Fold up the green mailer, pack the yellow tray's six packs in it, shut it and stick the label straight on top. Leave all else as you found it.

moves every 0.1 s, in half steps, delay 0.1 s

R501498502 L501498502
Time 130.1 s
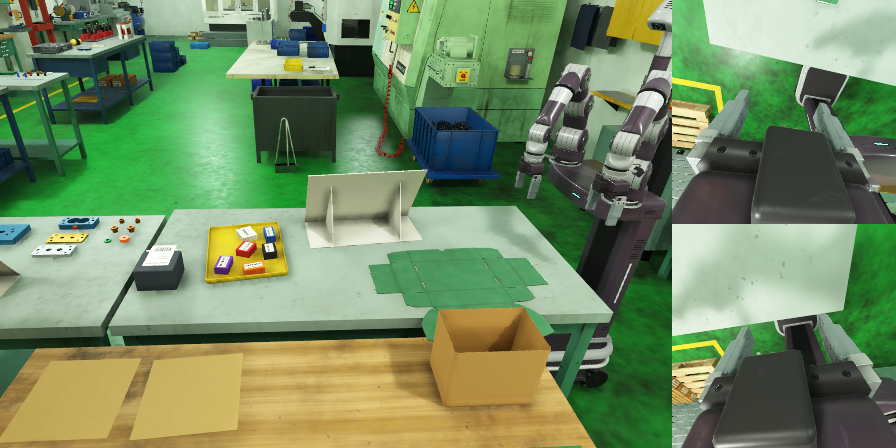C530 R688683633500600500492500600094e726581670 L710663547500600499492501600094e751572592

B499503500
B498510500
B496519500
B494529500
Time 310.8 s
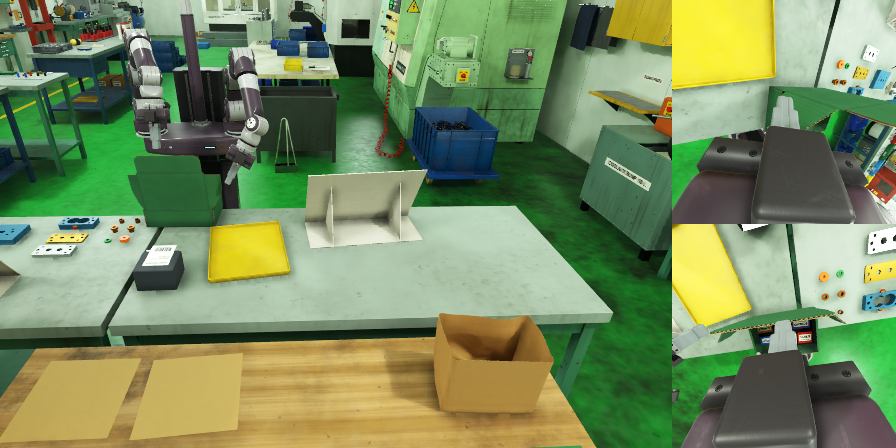C530 R350635607502596473400500494000e319559682 L407667611453585475413451499000e415572673

L498498501
hold
hold
hold
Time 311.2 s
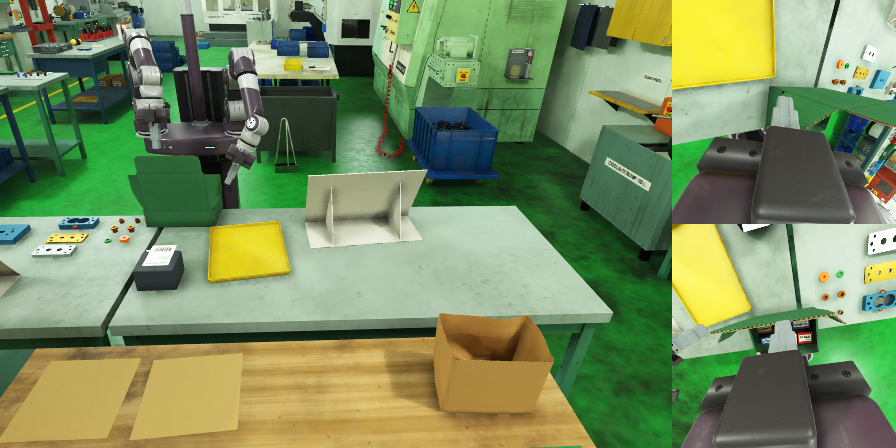C530 R350635606502596473400500494000e319559682 L407667611453585475413451499000e415572673

R497498504
L496498502
hold
R496498502
hold
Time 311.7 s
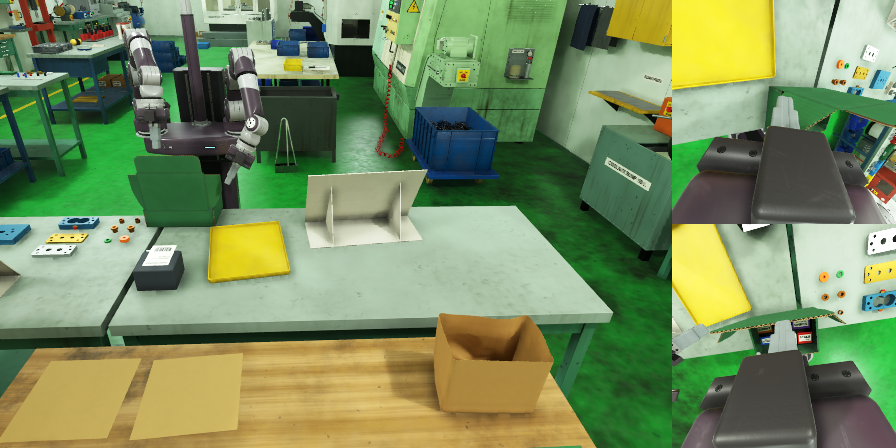C530 R350635607502596473400500494000e319559682 L406667611453585475413451499000e415572673

hold
R497516499
R496534496500502500500
R495536494
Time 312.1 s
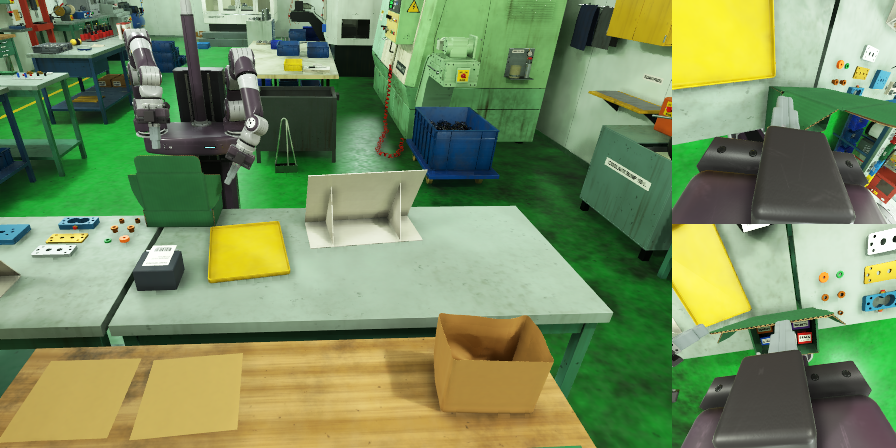C530 R350636606502596473400500494000e319559682 L406667611453585475413451499000e415572673

R497524499
R499510516
R497506535
R497508544
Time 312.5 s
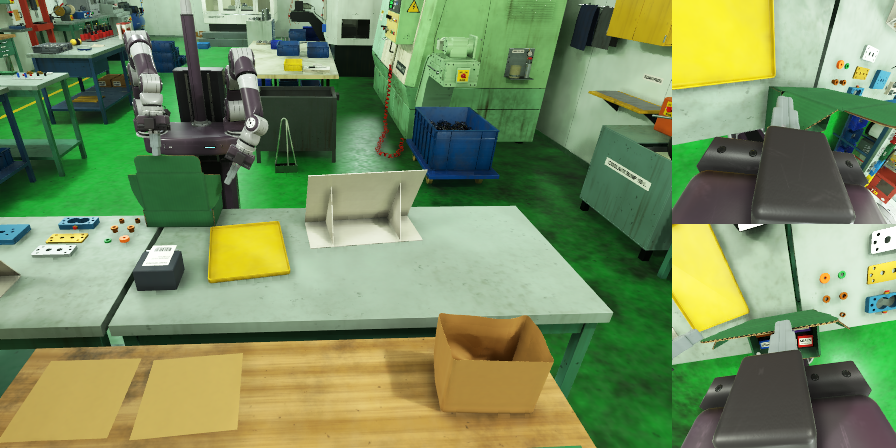C530 R349641606501596472400500495000e320560681 L406667611453585475413451499000e415572672

R496510547504500500500
R498514546507500501500
R497518544509500500500
R497530553509500500500
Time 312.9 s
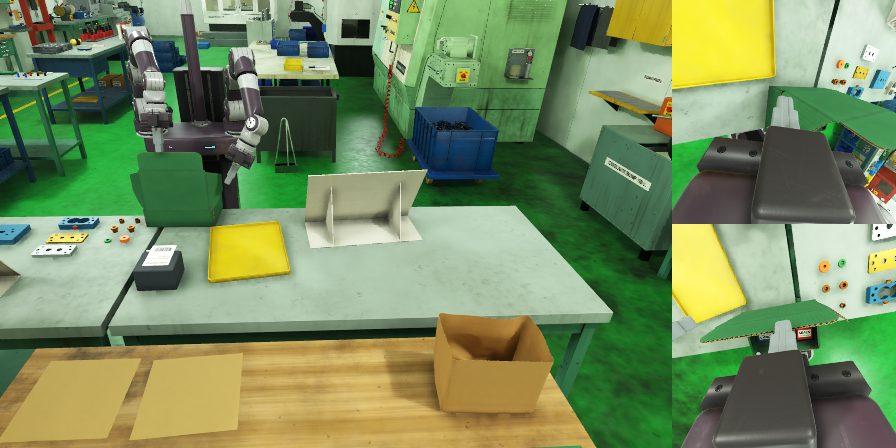C530 R349641615501596473400500495000e318557686 L406667611453585475413451499000e415572672

R497542562512500501500
R496556555512500501500
R497562539509500500500
R497562526509500500500
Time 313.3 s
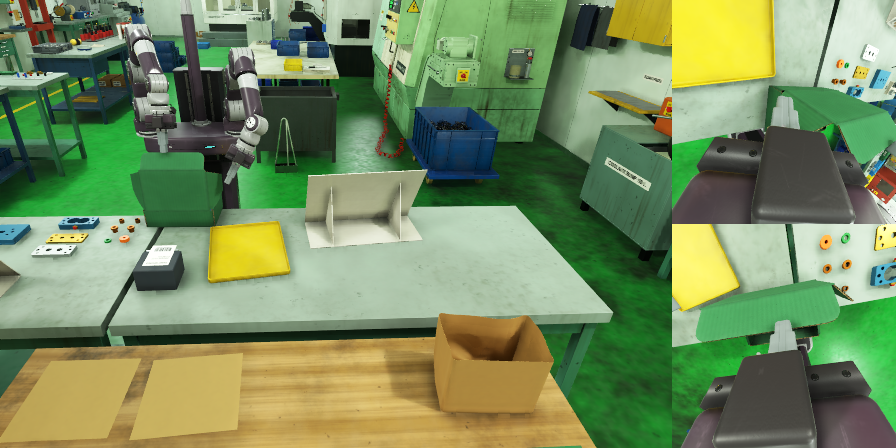C530 R348647626501598479400500495000e317556690 L406667611453585475413451499000e415572672

R497560517510500502500
R499558507509500500500
R496550506506500499500
R486520538
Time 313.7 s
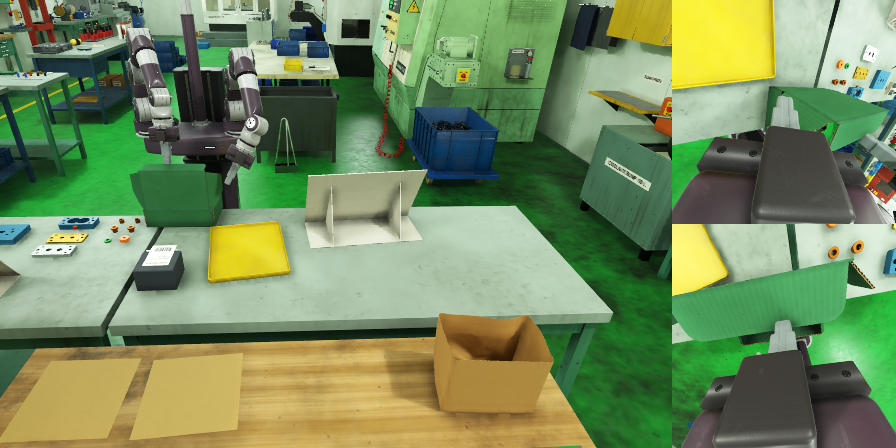C530 R348659629501599485400500495000e320559686 L406667611453585475413451499000e415572672

R469492572
R433486558499500494500
R400496523499500485500
R383504498498500479500
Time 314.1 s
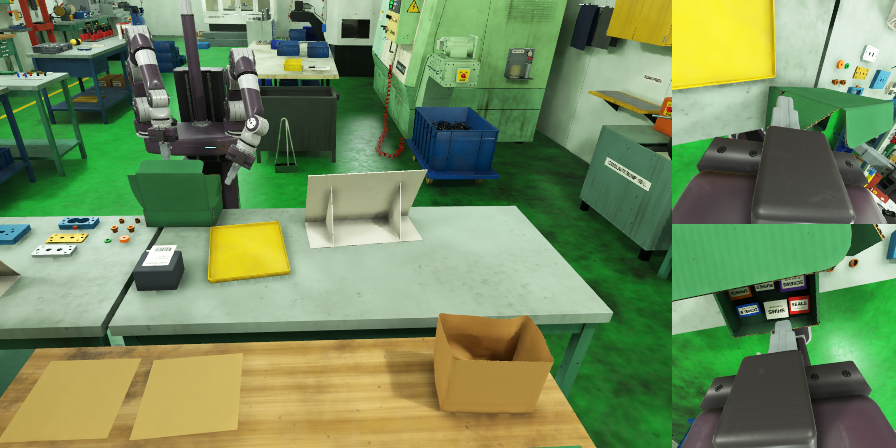C530 R342660638503599485400502495000e315557692 L407667611453585475413451499000e415572673

R382506492496500475500
R384506491496500475500
R391506483496500475500
R422512452495500476500
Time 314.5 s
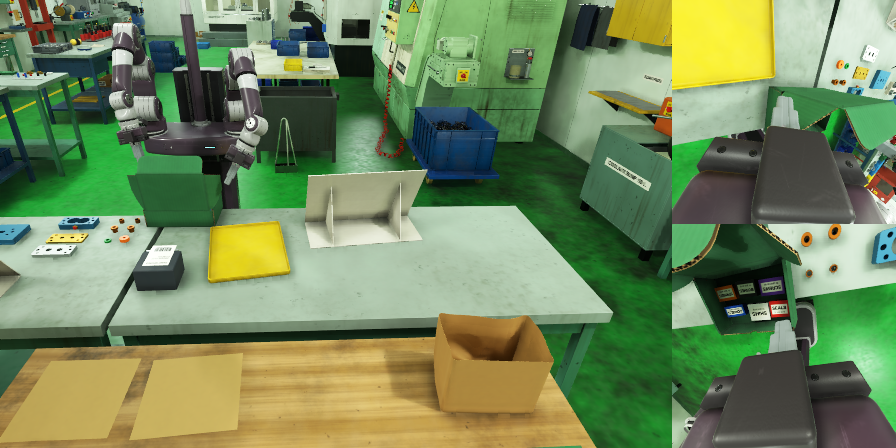C530 R318662636521596484402520494000e303556695 L406667610453585476413451499000e415572672

R456518417494500474500
R482522393496500473500
R495522391496500475500
R500516411495500480500
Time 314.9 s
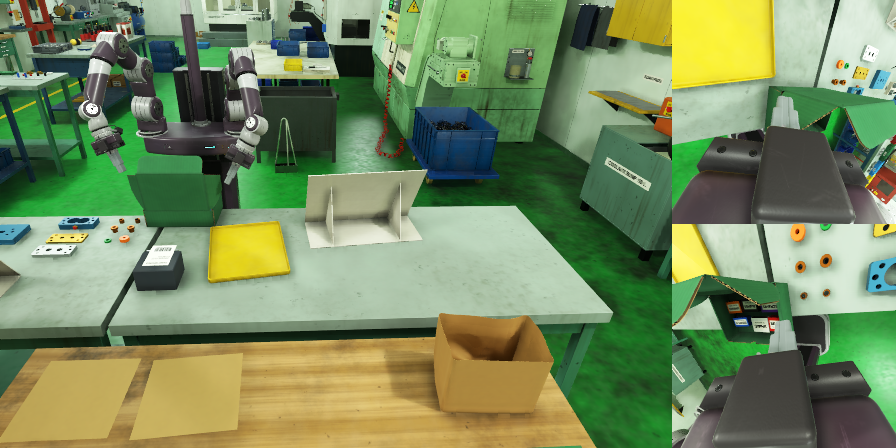C530 R307665621540590482408539493000e295564679 L406667611453585475413451499000e415572672

R501510439495502485500
R501502470
R502498490496500497500
R502496499
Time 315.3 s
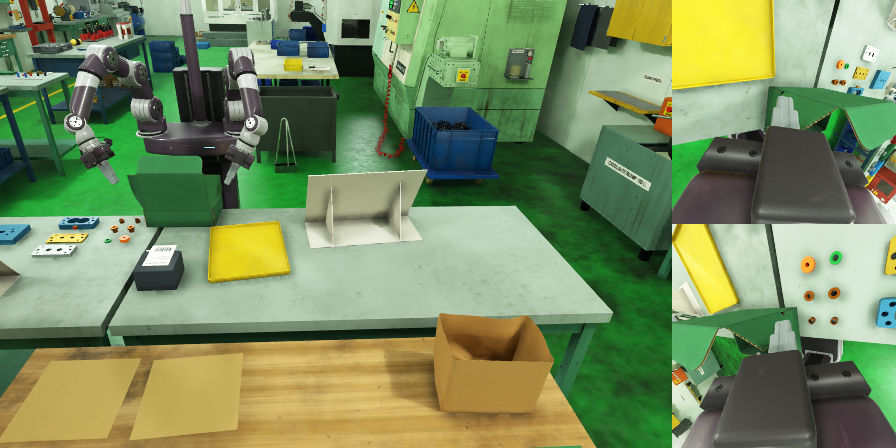C530 R307669607549585481413549493000e291572668 L406667610453585475413451499000e415572673

hold
hold
hold
hold
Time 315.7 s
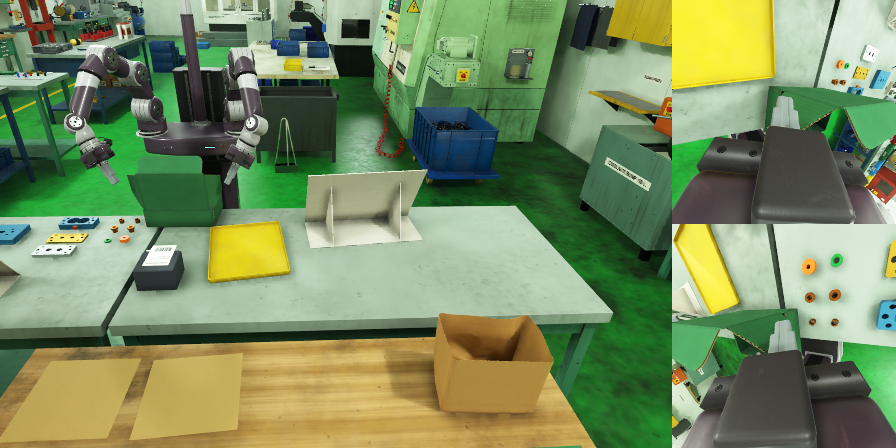C530 R307668607549585481413549493000e291572668 L406667611453585475413451499000e415572673

hold
hold
R501498502
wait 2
R531498500 L466498504
R562498498500498500500 L437500504
R563498500 L435500504
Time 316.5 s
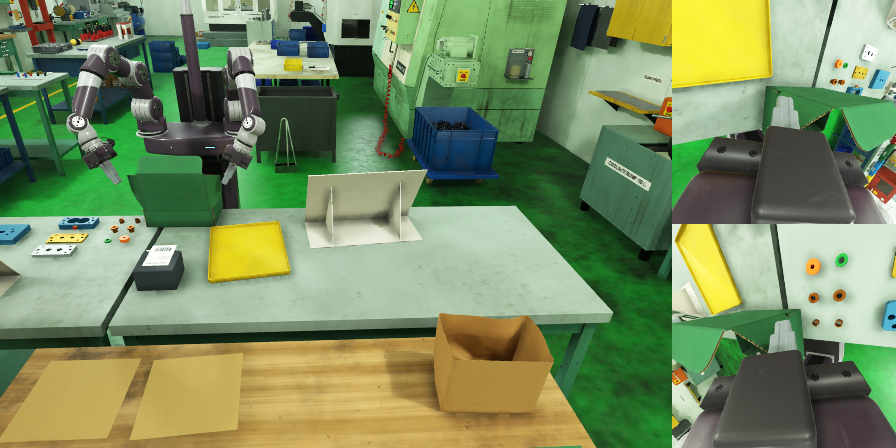C530 R312668607549585481413549493000e292572668 L402667611453585475413451499000e414572673

R548498503 L449498501
R540498504 L461496502
R536498504 L465498502
R530498505 L470498502
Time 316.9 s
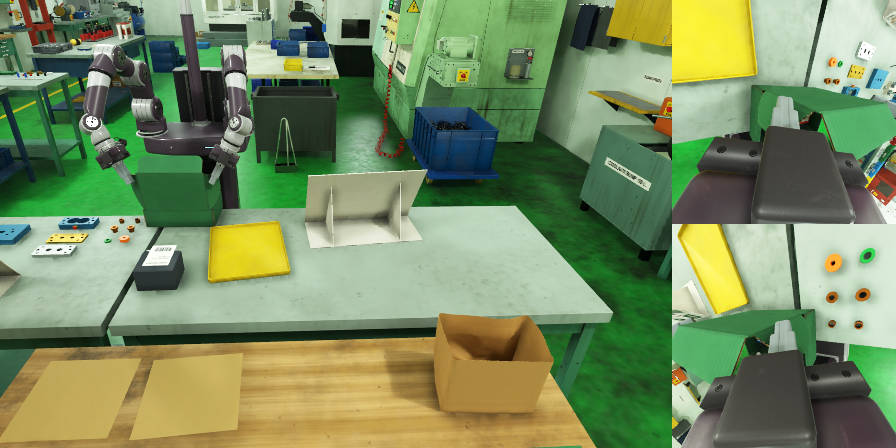C530 R322668607549585481413549492000e297571668 L392668610453585475413452499000e408570673

R524500504 L474498502
R517500503499500498500 L483500502
L490500503501500502500
hold
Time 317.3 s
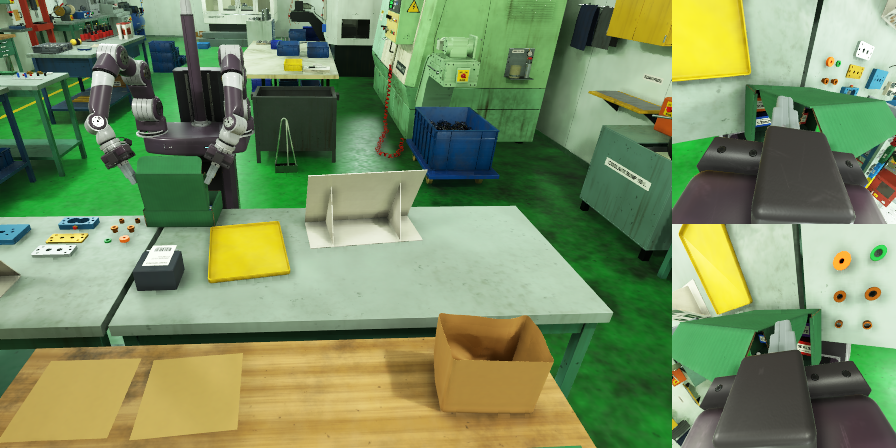C530 R325668607549585481413548492000e300570669 L388667610454585475412452499000e406570673

hold
R505500506 L492500506
R505500515 L492500515
R505502542504498498500 L490500543505500502500
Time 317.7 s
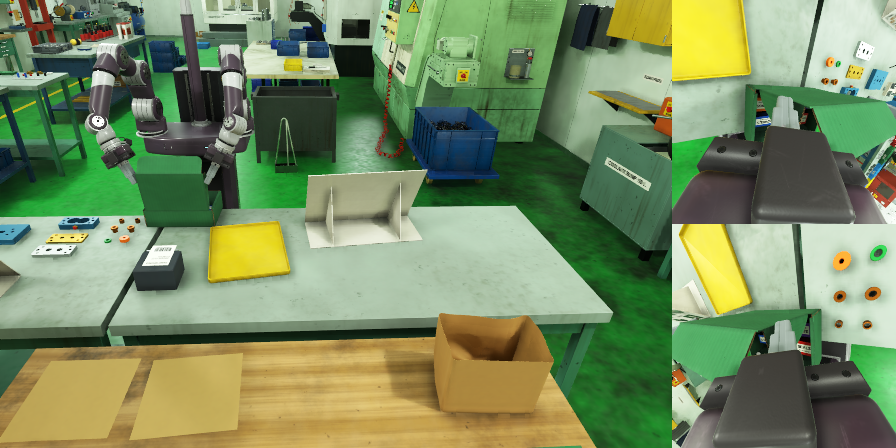C530 R325668608549585480413548492000e300570669 L388667610454585475412452498000e406570673

R503504568508498498500 L490504570508500503500
R504510574512500496500 L488510575511502504500
R503516568512500496500 L489516568513502504500
R504524561514498497500 L490524561515502504500
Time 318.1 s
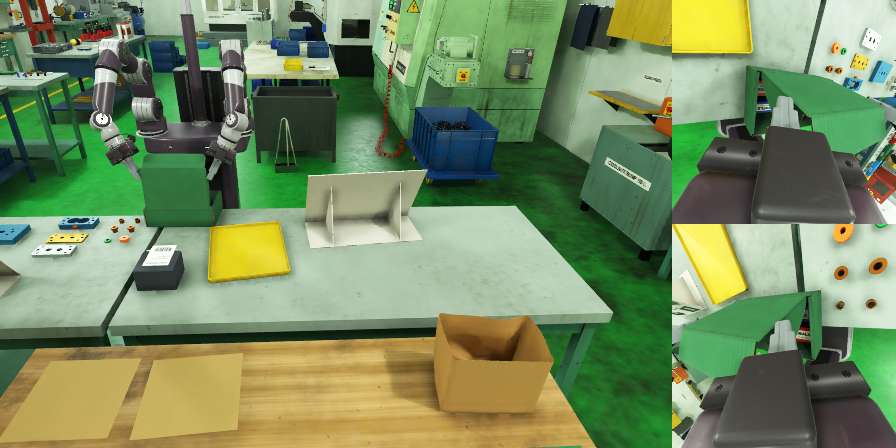C530 R325669620549586484413549494000e299567674 L388668622454586478413452496000e405566678

R504534561517498498500 L490534561515502504500
R504542561517498498500 L490544561517502503500
R504550556517498498500 L490550556518502504500
R504552547517498498500 L490552547518502504500
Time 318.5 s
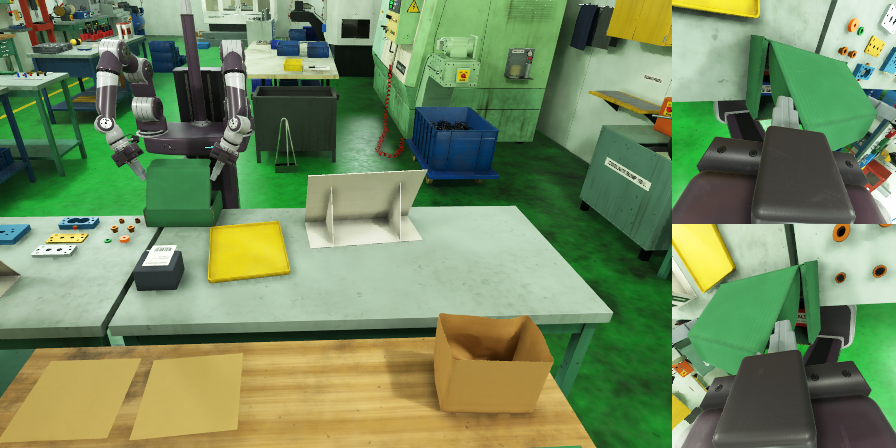C530 R324675631549587492413549499000e299568676 L387675634452587487413451491000e406567679

R502550539517498498500 L490550538517502503500
R504546530515500499500 L490546530514502502500
R501540524513500498500 L494540523513502503500
R492526515 L505526515
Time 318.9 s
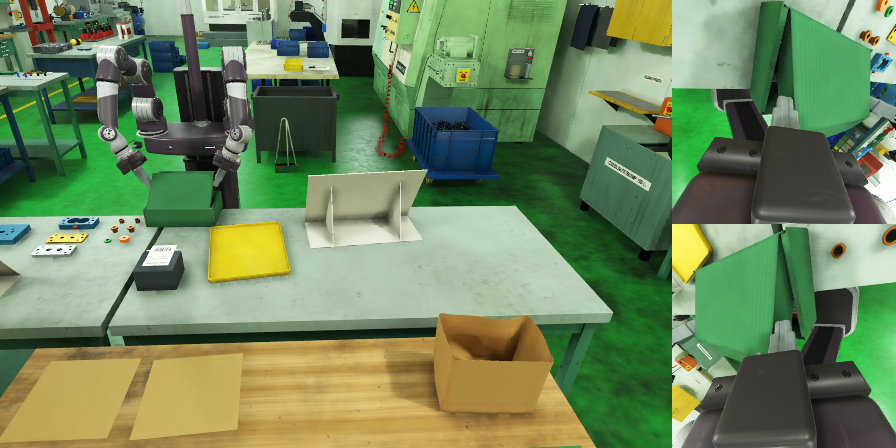C530 R324685638549587501413549504000e298573671 L386684641451587495414451487000e407572675

R479512508 L518514509
R466504504502500499500 L531504504
R461500502 L536500504
R474498502 L526498503
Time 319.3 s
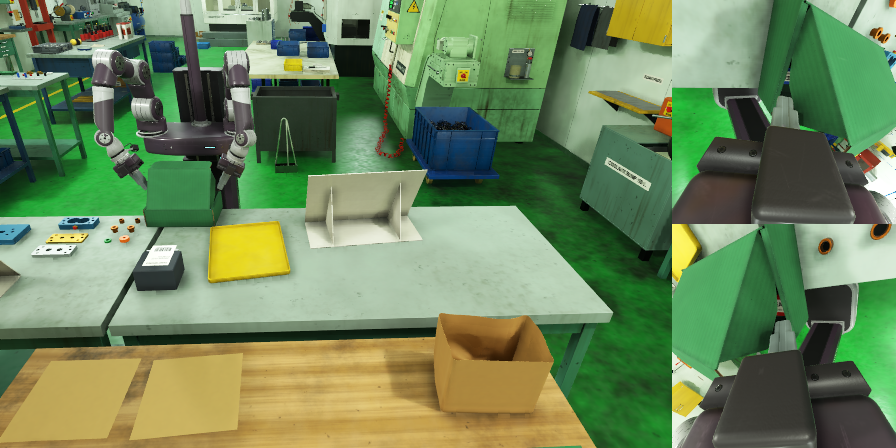C530 R319688639550586503414550505000e295575668 L391687643450586498415450486000e411575673

hold
hold
hold
hold
hold
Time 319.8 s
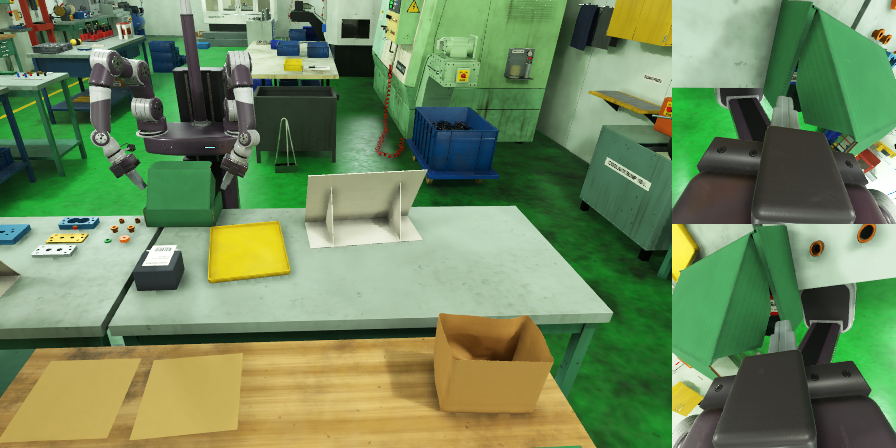C530 R317688639550586503414550505000e293575668 L393687643450587498414450486000e413575673

L501498502
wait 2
L501500502
hold
R498496501 L502498499
R494476501 L506498481
R487452500 L511500459
R481426498498498501500 L518500433498504501500
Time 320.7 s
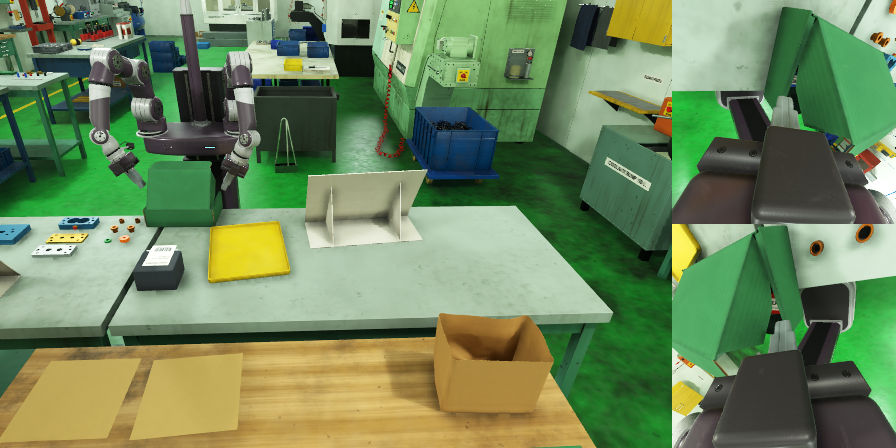C530 R316684639550586503414550505000e293574669 L394687640450587498414450486000e413575672

R481410498496492500500 L521502416
R500400496476466501500 L516510407496504500500
R523402493455436504514 L509520406496504500500
R552414492445422505510 L503526407496504500500
